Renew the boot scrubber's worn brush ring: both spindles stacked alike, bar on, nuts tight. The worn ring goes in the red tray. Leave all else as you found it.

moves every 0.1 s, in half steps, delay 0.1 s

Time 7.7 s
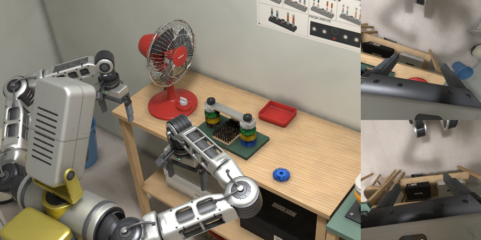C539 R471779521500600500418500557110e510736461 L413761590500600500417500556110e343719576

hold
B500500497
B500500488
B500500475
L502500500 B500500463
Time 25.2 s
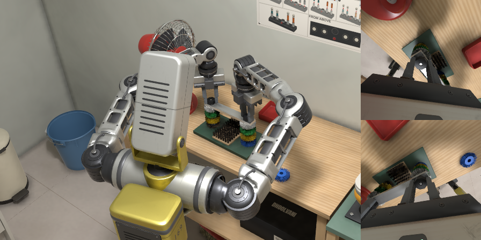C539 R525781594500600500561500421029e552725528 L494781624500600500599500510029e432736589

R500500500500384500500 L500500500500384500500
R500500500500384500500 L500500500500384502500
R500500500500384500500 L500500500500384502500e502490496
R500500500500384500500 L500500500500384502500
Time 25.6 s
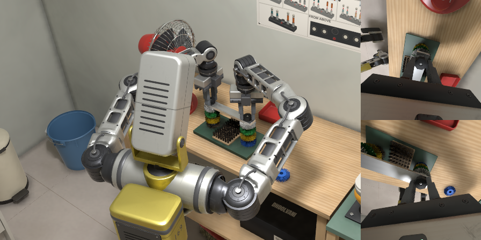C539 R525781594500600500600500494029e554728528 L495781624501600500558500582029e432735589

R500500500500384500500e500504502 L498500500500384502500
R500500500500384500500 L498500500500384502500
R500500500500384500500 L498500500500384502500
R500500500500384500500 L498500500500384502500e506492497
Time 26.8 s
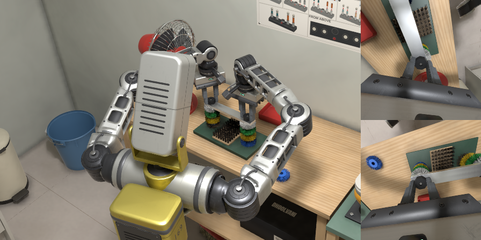C539 R525781595500600500419500559029e555734529 L494781624500600500407500463029e432731588

R498500498500384500500 L500500500500384500500
R500500498500392500500 L500500500500390500500e502492498
R500500498500430500500 L500500500500430500500
R500500498500474500513 L500500500500474500513
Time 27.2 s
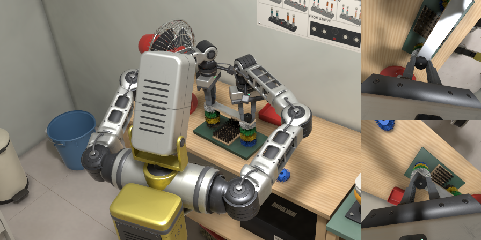C539 R525781595500600500401500484029e555736530 L494781624500600500462500407029e432730588

hold
hold
hold
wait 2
R500500502500546500500 L500500498500548500500
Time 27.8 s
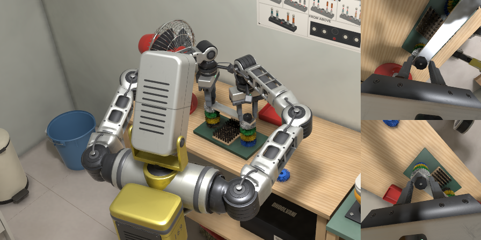C539 R525781594500600500402500479042e555736530 L494781624500600500467500406042e433729587

R500500502500594500500e498490498 L500500498500596500500
R500498502500614500500 L498500500500614500500
R500498500500616500500 L500498500500616500500e500502500
R500500500500616500500 L500500500498616500500
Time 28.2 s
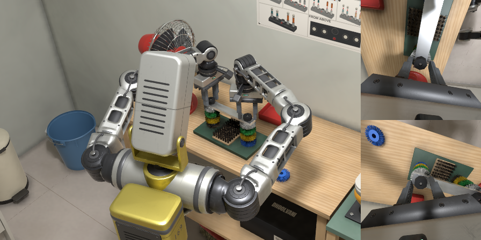C539 R525781595500600500405500533042e555735530 L494781624500600500422500437042e432731588

R500500500500616500500 L500500500500616500500
R500500500500616500500 L500502500500616500500
R500500500500616500500e500486496 L500500500500616500500e500502500
R500500500500616500500 L500500500500616500500
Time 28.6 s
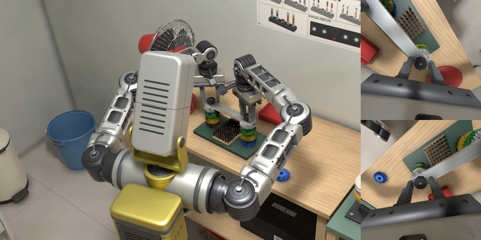C539 R525781595500600500463500593042e555734529 L494781624500600500402500518042e432732589

R500500500500616500500 L500498500500616500500
R500500500500616500500 L500500500500614500500
R502500500500616500500 L500500500500614500500e500504502
R500500500500616498500 L500500500500616500500
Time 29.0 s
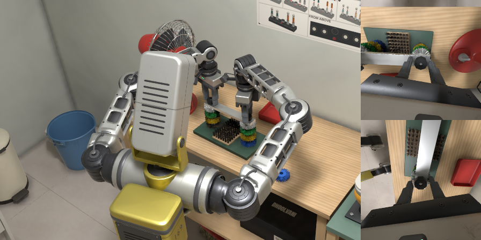C539 R525781595500600500546500589042e554731529 L494781624500600500449500586042e432734589

R500500500500616498500 L500500502500616500500
R500500500500616500500 L500500500500616500500e500502500
R500500500500616500500 L500500500500616500500
R500500500500616500500e496482496 L500500500500616500500
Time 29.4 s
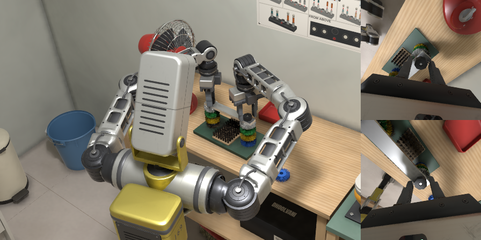C539 R525781595500600500594500533042e554729529 L494781624500600500521500598042e432734589

R500500500500614500500 L500500500500616500500
R500500500500614500500 L500500500500616500500
R498500500500616500500 L500502500500616500500e500502500
R498500500500616498500 L500500500500616500500
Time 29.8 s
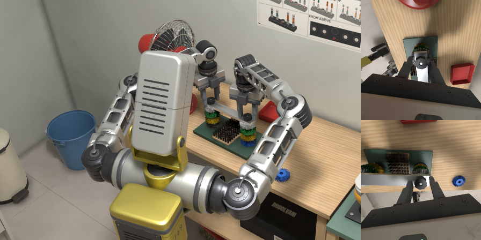C539 R525781595500600500582500442042e553726528 L494781624500600500592500538042e432736589

R500500498500608498500 L500498500500608500500
R502500500500568500500 L500500500500568500500
R500500500500526500460 L500500500500526500460
R500500500500504500460 L500500500500504500460
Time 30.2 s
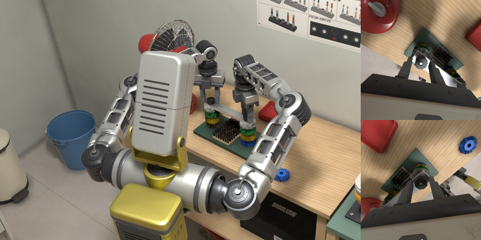C539 R525781595500600500523500403042e552724528 L494781624500600500595500468042e432736589

R500500500500500500460 L500500500500500500466
hold
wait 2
R500500500500452500500 L500500500500452500500e498494498
R500500500500404500500 L500500500500404500500
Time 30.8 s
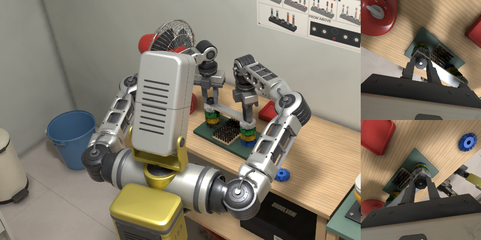C539 R525781595500600500521499402029e552724528 L494781624500600500594500466029e432736590

R500500500500386500500 L500500500500384500500
R500500500500384502500 L500500500500384500500e498494498
R500500500500384502500 L498500500500384500500
R500500500500384500500e502506502 L498500500500384500500
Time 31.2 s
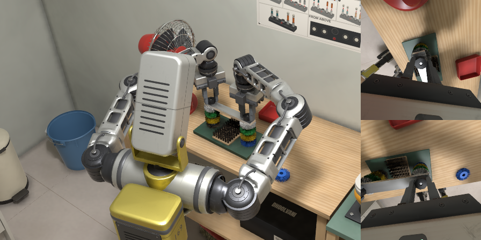C539 R525781595500600500583500444029e553727528 L495781624500600500591500541029e432735589

R500500500500384500500 L498500500500384500500
R500500500500384500500 L498500500500384502500e500490496
R500500500498384500500 L498500500500384502500
R500500500498384500500 L498500500500384502500
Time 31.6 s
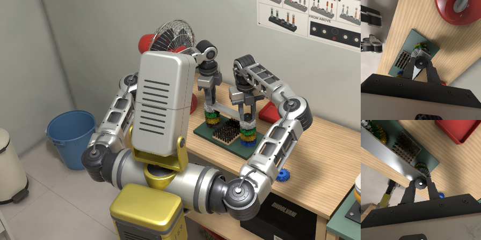C539 R525781595501600500596499526029e554729528 L495781624500600500529500596029e432734589

R500500500498384500500 L498500498500384502500
R500500500498384500500 L498500498500384502500e500490496
R500500500498384500500 L498500498500384502500
R500500502498384500500 L498500498500384502500
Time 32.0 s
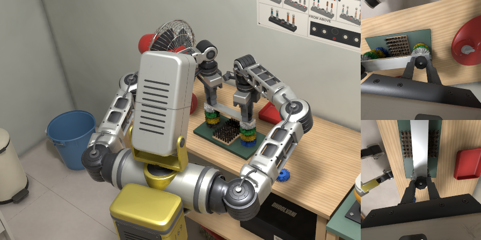C539 R525781595500600501543499590029e555731529 L495781624500600500447500585029e432733589

R500500502500384500500 L498500498500384502500
R500500500500384500500 L498500498498384502500e504492496
R500500500500384500500 L498500496498384502500
R500500502500384500500 L498500496498384502500
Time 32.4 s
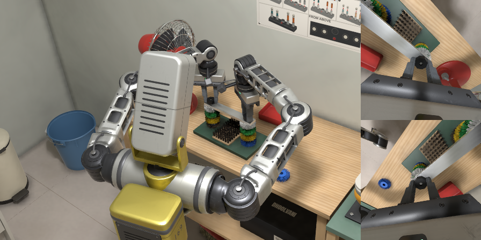C539 R525781595500600501460499592029e555734529 L495781624500600500401500515029e432732588

R500500502500384500500e498500502 L498500496498384500500
R500500502500384500500 L500500496498384500500
R500500502500384500500 L500500496498384500500e504488496
R500500500500392500500 L500500498498392500500
